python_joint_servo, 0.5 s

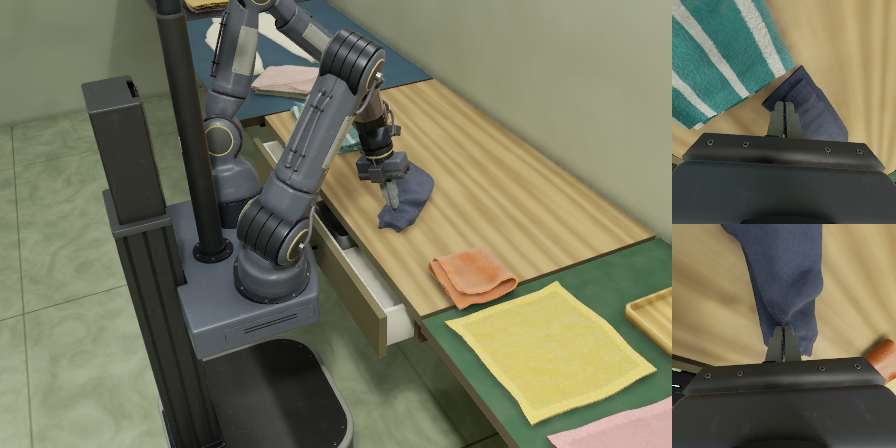R joints -32 37 5 111 -45 52 27, 395 -38 169, 18 -19 -97, 65 -71 26, 2. L joints -15 25 -25 110 1 33 44, 467 238 171, 22 -15 -97, 79 -55 26, 2. Torso joints 419. Base. Camera -194 -1171 1032, 30 75 -59, 92 -39 -4
right.servo_j([-0.567, 0.649, 0.094, 1.945, -0.785, 0.916, 0.475])
right.gripper.move(0.002)
left.servo_j([-0.253, 0.429, -0.440, 1.925, 0.022, 0.578, 0.775])
left.gripper.move(0.002)
torso.move(0.419)
base.move(0.000, 0.000, 0.000)

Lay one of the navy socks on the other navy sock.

right.servo_j([-0.582, 0.658, 0.095, 1.950, -0.785, 0.913, 0.495])
right.gripper.move(0.036)
left.servo_j([-0.236, 0.424, -0.438, 1.941, 0.025, 0.564, 0.757])
left.gripper.move(0.036)
